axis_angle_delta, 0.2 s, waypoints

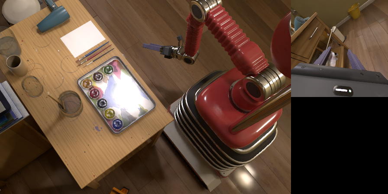R 607 102 559, 82 40 -40, -1 -71 -71, 70. Camera 2 733 2126, 22 -25 -94, -61 -79 7

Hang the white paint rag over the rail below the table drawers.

done
